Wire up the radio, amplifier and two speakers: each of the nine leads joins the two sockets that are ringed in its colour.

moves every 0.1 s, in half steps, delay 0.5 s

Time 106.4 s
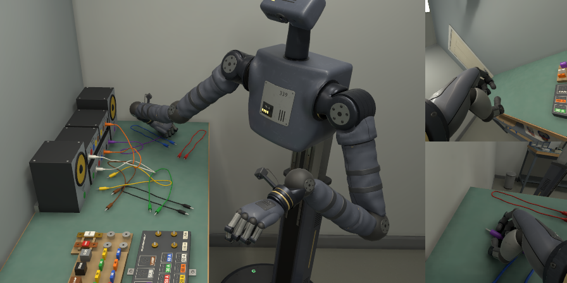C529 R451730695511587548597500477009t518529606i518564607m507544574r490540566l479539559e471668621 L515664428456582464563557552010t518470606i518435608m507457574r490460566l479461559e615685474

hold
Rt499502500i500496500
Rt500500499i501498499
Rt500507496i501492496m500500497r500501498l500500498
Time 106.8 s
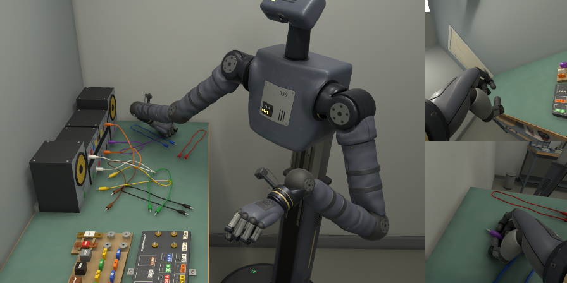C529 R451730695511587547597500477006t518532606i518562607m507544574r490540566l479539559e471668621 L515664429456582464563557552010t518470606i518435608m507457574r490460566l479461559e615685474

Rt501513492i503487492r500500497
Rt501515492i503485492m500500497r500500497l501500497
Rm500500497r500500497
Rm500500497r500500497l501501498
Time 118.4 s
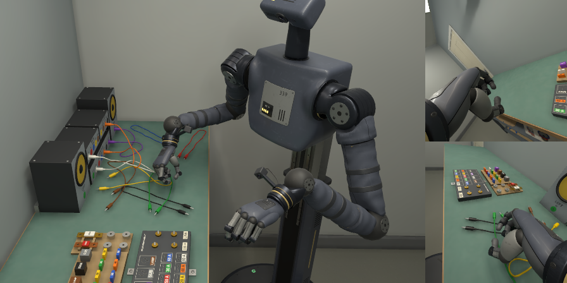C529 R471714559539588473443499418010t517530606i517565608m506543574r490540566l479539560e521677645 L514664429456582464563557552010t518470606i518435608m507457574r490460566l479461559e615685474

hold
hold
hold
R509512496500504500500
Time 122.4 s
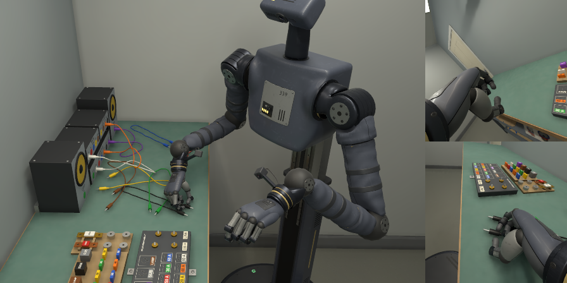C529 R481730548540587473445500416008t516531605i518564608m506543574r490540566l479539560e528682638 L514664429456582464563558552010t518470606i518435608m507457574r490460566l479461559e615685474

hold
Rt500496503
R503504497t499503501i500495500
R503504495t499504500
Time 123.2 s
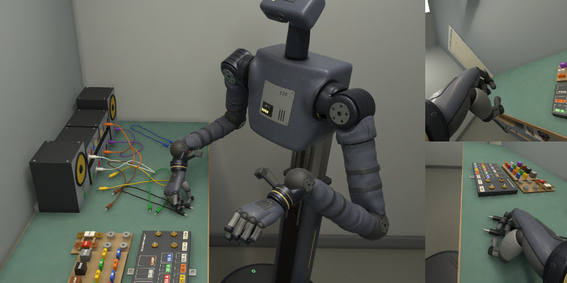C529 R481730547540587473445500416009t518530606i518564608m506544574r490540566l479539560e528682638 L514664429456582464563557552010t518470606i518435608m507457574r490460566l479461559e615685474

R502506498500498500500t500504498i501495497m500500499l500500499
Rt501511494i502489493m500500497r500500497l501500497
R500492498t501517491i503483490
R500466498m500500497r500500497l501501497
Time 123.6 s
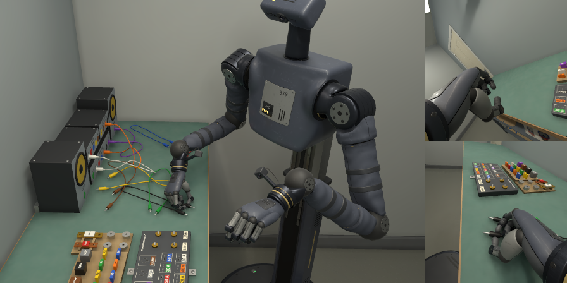C529 R481730547541587473445500416003t518532606i519558608m506543574r490540566l479539560e528682638 L515663429455582464563558552010t518470606i518435608m507457574r490460566l479461559e615685474

R491448514500512500500t501513494i502488494m500500497r500500497l501500497
R475450544502534500500t501508496i501493496m500500497r500500497l500500498e545486519
R462464570502552500500t501507496i501493496m500500497r500500497l500500498e571482516
R453482584502562500500t500509495i501492495m500500497r500500497l500500498e583482505
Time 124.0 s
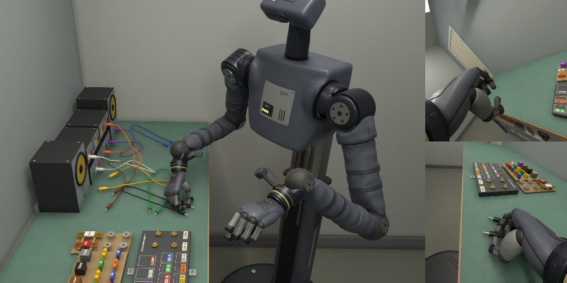C529 R481731547541587474446500416001t518534606i519556607m506544572r490540564l479539558e528682638 L515664429456582464563558552010t518470606i518435608m507457574r490460566l479461559e615685474

R448496591504566499500t500511494i501490494m500500497l500501498e585488488
R446500593504568499500t500512493i502488493m500500497r500501498l500501498e572490485
R446502591504570499500t501514492i503487492e551484499
R446500591504570499500t501515491i503486491m500501498l500501499e532484505
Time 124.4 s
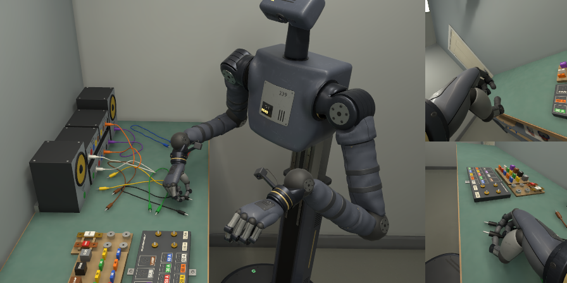C529 R477721553536588468432501426001t518534606i519556607m506544568r490540560l479539555e536679641 L514664429456582464563557552010t518470606i518435608m507457574r490460566l479461559e615685474

R446500591503568497500t501516491i503485491r499501499e522492499
R446500589502568498500l500501499e512500491
R447500589502570498500r499501499e503508487
R446500589503570497500e493514485
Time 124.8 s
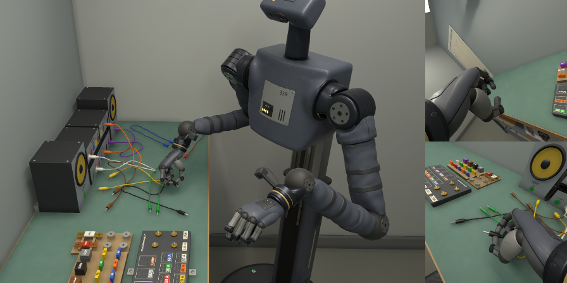C529 R465719572517588456405502468001t518534606i519556607m506544564r491540558l479540552e551676640 L515664429456582464563557552010t518470606i518435608m507457574r490460566l479461559e615685474

R445500587503570497500e477518487
R445500587502570498500i503485490r500502500e464518493
R446500589502570498500e453524492
R445500587502570498500e442530480
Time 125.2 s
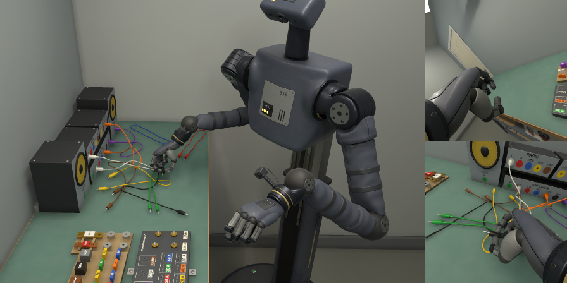C529 R453719592495589454402505519001t518534606i519556607m506545563r490541556l478541551e554675639 L514663429456582464563558552010t518470606i518435608m507457574r490460566l479461559e615685474

R443498588501570496500e435538463
R443498588499570496500e424540451
R443500586499568496500e414534451
R441502586501568496500e401524458
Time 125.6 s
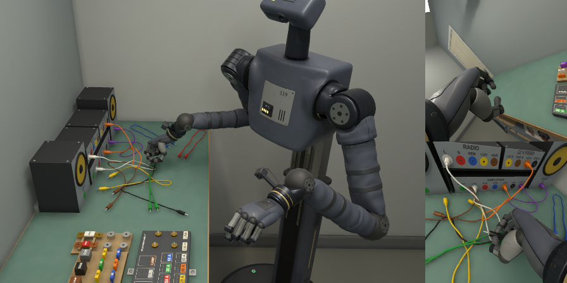C529 R440719612475590463425506566001t518534606i519556607m506545563r490543556l478542551e547679638 L515664429456582464563557552010t518470606i518435608m507457574r490460566l479461559e615685474

R430510572500558498500e390512466
R409526544500536498500
R404534519502516500500
R421528505t502518490i503484490
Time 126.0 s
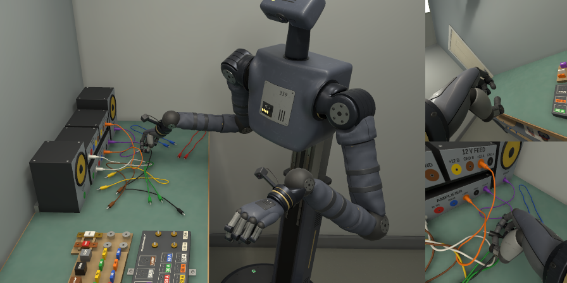C529 R428719632462590479469508595001t518534606i519556608m506545563r490543556l478542551e531687629 L515664429456582464563557552010t518470606i518435608m507457574r490460566l479461559e615685474

R451518500
R480508500
R496502499500500500500t501516491i503485491r500500499
Rt501512494i502489494m500501499
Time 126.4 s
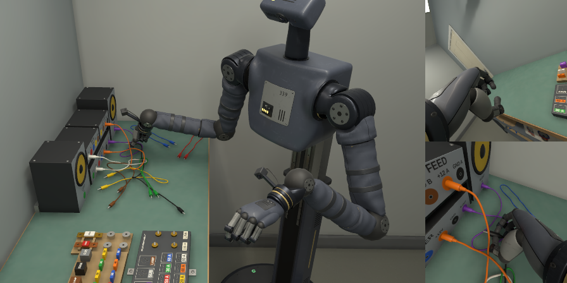C529 R410723646459591493504509599001t518534606i519556608m506545563r490543556l478542551e508687622 L514664429456582464563557552010t518470606i518435608m507457574r490460566l479461559e615685474

Rt501508496i502492496
R500500500
hold
hold
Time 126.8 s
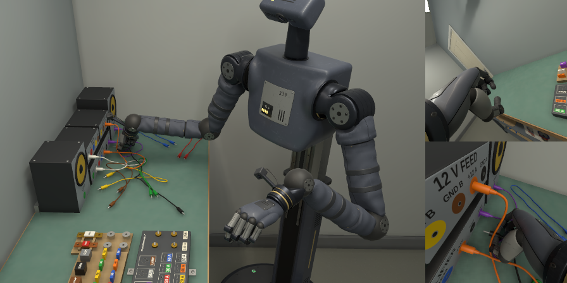C529 R402726646458591494505508600001t518534606i519555608m506545563r490543556l478542551e501686621 L514664429456582464563557552010t518470606i518435608m507457574r490460566l479461559e615685474

R500500500
hold
hold
hold
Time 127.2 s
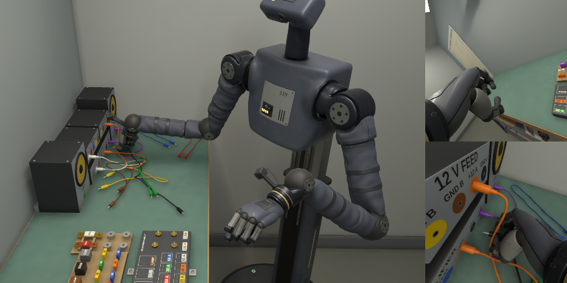C529 R401726646459591494505509600002t518534607i521556608m506546562r490543556l478542551e501686621 L514664429456582464563557552010t518470606i518435608m507457574r490460566l479461559e615685474

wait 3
R488500501500504500500
R478498501500508500500
R473498500500510500500
R475498499500510500500
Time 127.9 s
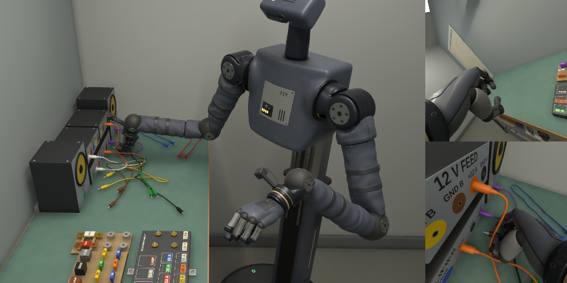C529 R401726646459591494505509600002t518534607i520556608m506546562r490543556l478542551e501686621 L514664429456582464563557552010t518470606i518435608m507457574r490460566l479461559e615685474

R482498500
R490500500
R492500502
hold
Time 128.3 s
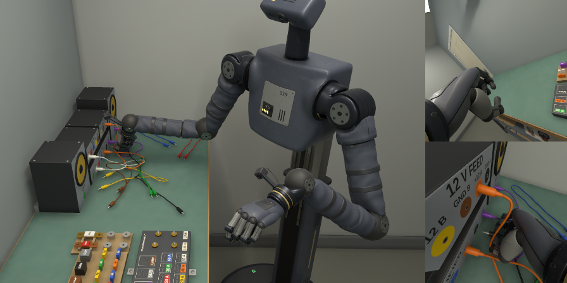C529 R398726646458591496509509599002t518534607i520556608m506546562r490543556l478542551e496685619 L514664429456582464563557552010t518470606i518435608m507457574r490460566l479461559e615685474

R496500499t501510495i500491495m500499501
hold
Rt501512494i501489494
Rt501509496i502491496
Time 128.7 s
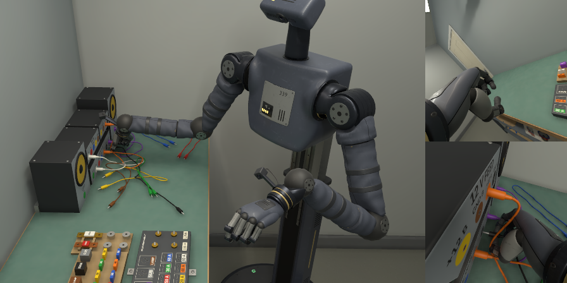C529 R395726646458591497512509599002t518534607i520556608m506546562r490543556l478542551e493684618 L515664429456582464563558552010t518470606i518435608m507457574r490460566l479461559e615685474

R498500500t501511495i502490495
R490500502t502515492i503486492
R484500499i502486491
R480498500t502517490i503484490
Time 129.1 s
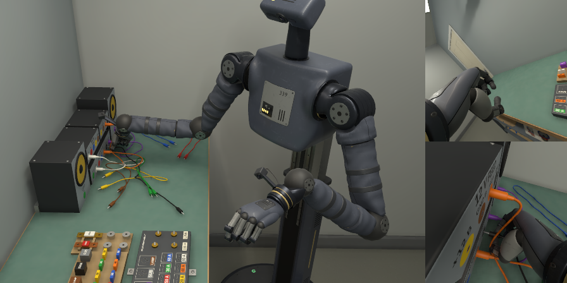C529 R394726646458591497512509599001t518534607i519556608m506545563r490543556l478542551e493684618 L514664429456582464563557552010t518470606i518435608m507457574r490460566l479461559e615685474

R475498499t503520488i504482487
R475500499t503522486i504480485
R473500500t505524484i505477483
R473498500t507526481i506475480
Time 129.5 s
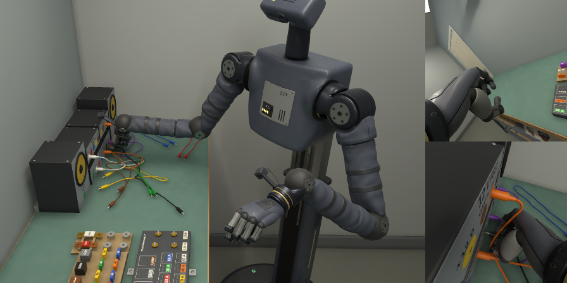C529 R393726646458591497512509599001t517534607i519556608m506545563r490543556l478542551e491683618 L515664429455582464563558552010t518470606i518435608m507457574r490460566l479461559e615685474

R473498500t508528479i506473477
R480500500500500500500i507473477
hold
hold
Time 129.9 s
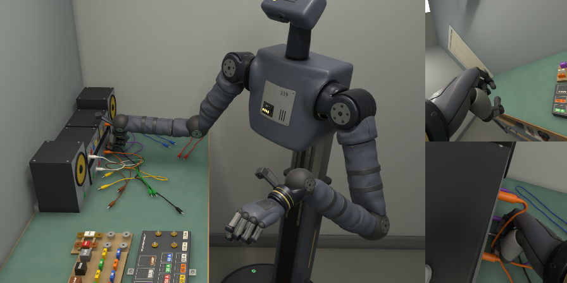C529 R391726646458591497512509599000t513535606i519556608m506545563r490543556l478542551e488682617 L515663429455582464563558552010t518470606i518435608m507457574r490460566l479461559e615685474

hold
R494500501t508525482i506475480m500500501r500500501l500500501
R504500501t506514492i503486490m500499505r500500503l501498502
R506500501t505499499i500502498m500501507r500498507l501498505
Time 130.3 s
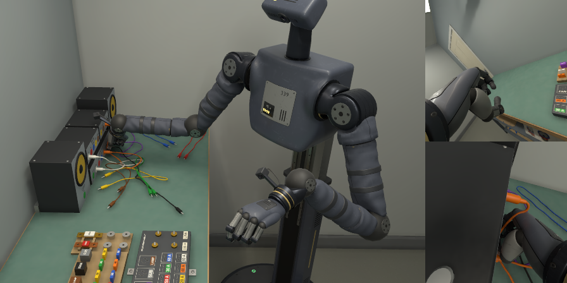C529 R390726646458591498513509599000t513536606i518556608m506545563r490543556l478542551e487681616 L515664429455582464563558552010t518470606i518435608m507457574r490460566l479461559e615685474

R506496501t504493501i499509499m500499509r500497508l501498507
R516480501t503492502i498509500m500499507r500498506l500499506e513502512
R533460501t502493502i499507500m500499504r500499503e530508518
R563450497500494500500t501496500i500502500r500500502e560520522
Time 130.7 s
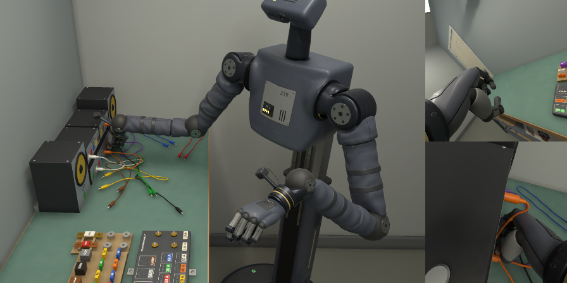C529 R390726646457590497512509599000t514536606i519556608m506545564r490543556l478542551e487681617 L515664429455582464563558552010t518470606i518435608m507457574r490460566l479461559e615685474

R588448483500486500500i500499500e587526524
R590466452502464498500t500501499e602522527
R575488421502442498500t499502499e604514529
R564500407502432500500t499502500e601504532
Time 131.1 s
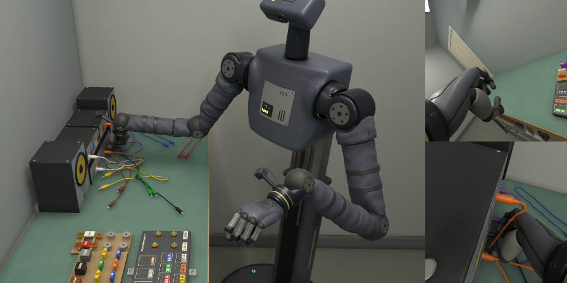C529 R393723646458591497512509599009t518529607i518565608m506543574r490540565l479539558e490682618 L514664428456582464563557552010t518470606i518435608m507457574r490460566l479461559e615685474

R561502403502432500500e592492538
R561502403502432500500e583484544
R563500403500430502500e571476546
R563500403500430502500e560470551
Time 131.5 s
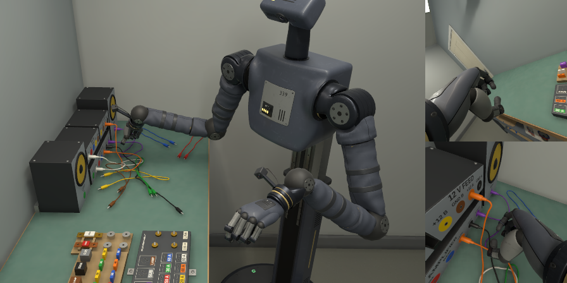C529 R411714636460591488487507599011t518528606i518565608m506543574r490540566l478539559e513687625 L515664429455582464563558552010t518470606i518435608m507457574r490460566l479461559e615685474

R563500403500430500500e544464552
R561500401500430500500e528460555
R561500401500430502500e512458555
R561502403500430502500e493458555
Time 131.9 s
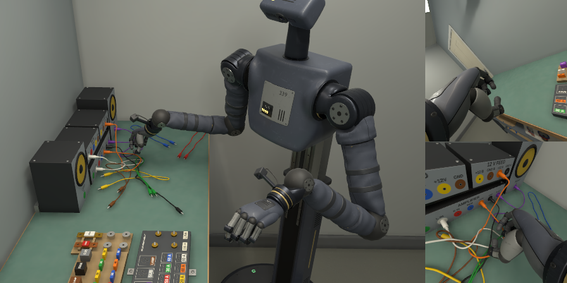C529 R425714615470591472440505580010t518529607i518565608m506543574r490540566l478539559e530684633 L514664429456582464563557552010t518470606i518435608m507457574r490460566l479461559e615685474

R561502403498430502500e474460553
R561500401498432502500e455462548
R560500399498432500500e437466540
R561500401498430500500
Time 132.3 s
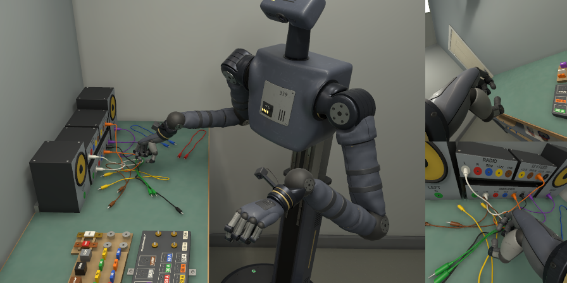C529 R439714593487591462408503540010t518529607i518565608m506543574r490540566l478539559e537677644 L514664429456582464563557552010t518470606i518435608m507457574r490460566l479461559e615684474

R559500402498430502500
R559500402498432502500
R554504409498438500500
R538520437498456500500
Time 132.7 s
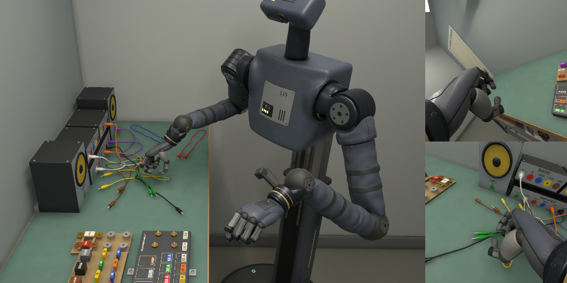C529 R453714571506591460401502490010t518529607i518565608m506543574r490540566l478539559e528669654 L515664429455582464563558552010t518470606i518435608m507457574r490460566l479461559e615685474

R520534467498474500500
R509524486
R503508497
R500502500500500500500
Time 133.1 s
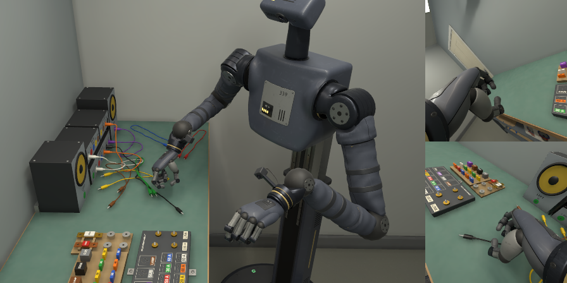C529 R466715551523591467418501443010t518529607i518565608m506543574r490540566l478539559e508666654 L514664429456582464563557552010t518470606i518435608m507457574r490460566l479461559e615685474

hold
R500502498
R507512492
R515524484500502500500
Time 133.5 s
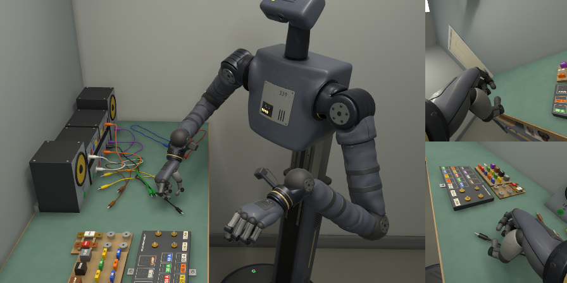C529 R469719546527591469425500434010t518529607i518565608m506543574r490540566l478539559e504667652 L514664429456582464563557552010t518470606i518435608m507457574r490460566l479461559e615685474

R520534479500504500500
R520542479500506500500
R515542484
R509534492
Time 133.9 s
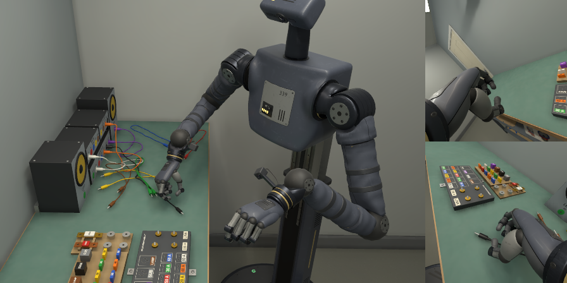C529 R470720546527591469425500434010t517529607i518565608m506543574r490540566l478539559e504668651 L514664429456582464563557552010t518470606i518435608m507457574r490460566l479461559e615685474

R502518498
R500506500
hold
hold
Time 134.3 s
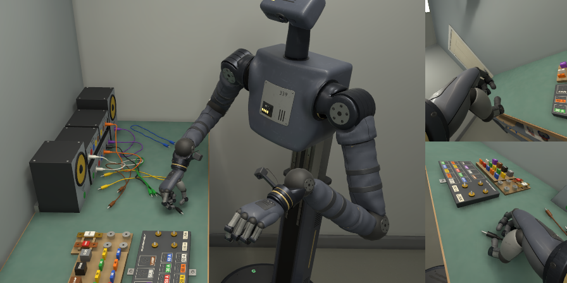C529 R474728542526591468423500437010t518529607i518565608m506543574r490540566l478539559e510673647 L515664429456582464563557552010t518470606i518435608m507457574r490460566l479461559e615685474

Rt500504500i501495500
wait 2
Rt499504500i500495500
Ri500495500
Ri500495500
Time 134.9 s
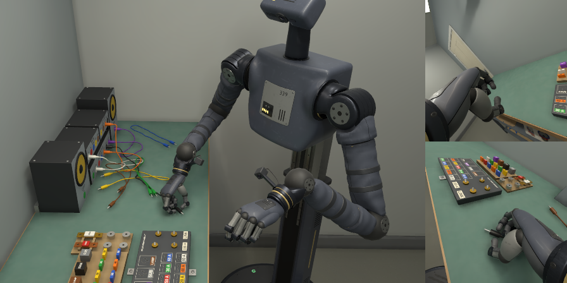C529 R474731541526591468423500437010t518529606i518565608m506543574r490540566l478539559e511675645 L515664429455582464563558552010t518470606i518435608m507457574r490460566l479461559e615685474

Rt500499500i500499500
Rt500506497i501495497m500500499r500500498l501500499
Rt501512494i502489493m500500497r500500497l501501498
Rt501516492i503486491r500500497l501500497
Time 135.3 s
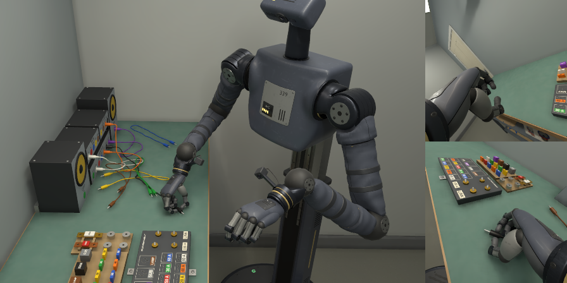C529 R474731541526591468423500437005t518531606i518560608m506543574r490540566l478539559e512675645 L515664429455582464563558552010t518470606i518435608m507457574r490460566l479461559e615685474

Rm500500497r500500497l501500497
Rt501516493i503485492m500500497r500500497l500500498
R500490500m500500497r500500497l500500498
R500468500t501515492m500500497r500500497l500500498
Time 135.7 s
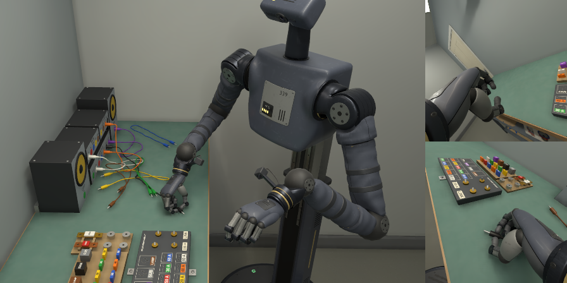C529 R474731541526591468423500437002t518533605i519557607m506543573r490540565l479539559e512675645 L515664429456582464563557552010t518470606i518435608m507457574r490460566l479461559e615685474

R492448518502510500500t502514492i503486491m500500497l500501498
R480440549504526499500t502509495i502491495m500500497r500501497l500501498
R468450579503542497500t501507496i501492496m500500497l500501498
R460466599503552495500t501509495i502491495m500500497
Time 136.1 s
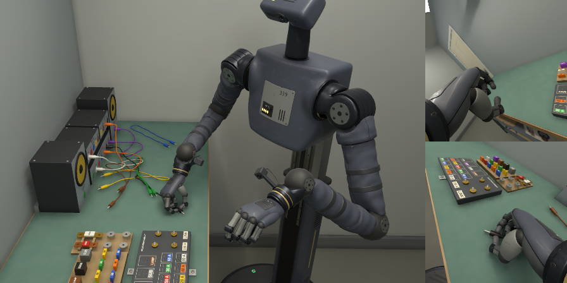C529 R474731541526591468423500437000t518535606i519556607m506543569r490540561l479539555e512675645 L515664429456582464563558552010t518470606i518435608m507457574r490460566l479461559e615685474

R454480608505558495500t501511494i502489493m500501498r500501499l500501499
R452484610505560493500t501513493i502488492
R452484610505562493500t502514492i502486491m500501499r499501499l500501499
R452482610505562493500t502516491i503485490r499501499
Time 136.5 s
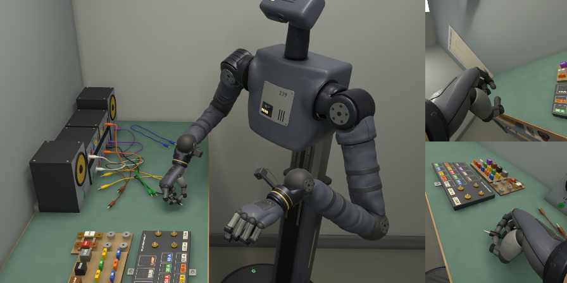C529 R472721546523592467417501444000t518534606i519556608m506543566r490540559l479540553e514673649 L514664428456582464563557552010t518470606i518435608m507457574r490460566l479461559e615685474

R454484610503560493500
R452484610501560494500r500501499e530506487
R452484610501562494500e514510487
R452482609501562494500
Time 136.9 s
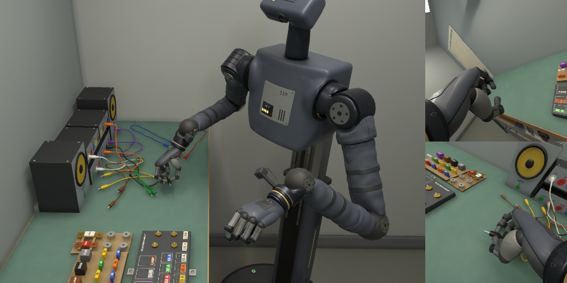C529 R460715571511592462401507488001t518534606i520556608m506544563r490542557l478541551e534668654 L514664429455582464563558552010t518470606i518435608m507457574r490460566l479461559e615685474

R452484609500560492500
R452484609498560492500
R452484609498562492500e465518487
R452482609497562495500e453514492
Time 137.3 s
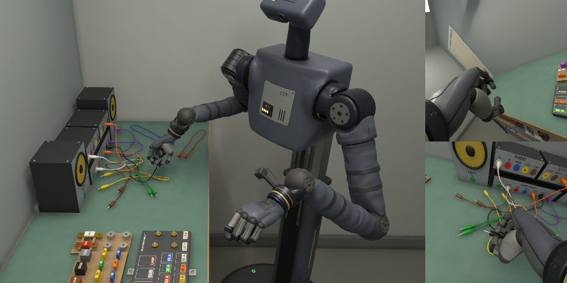C529 R451711592500592461405511527001t518534606i519556607m506545562r490542556l478542551e540668653 L515664429456582464563557552010t518470606i518435608m507457574r490460566l479461559e615685474

R450482609497560495500e445512493
R451482607497560495500e437510493
R451482607495560495500e431506494
R451482607495560495500e426500497
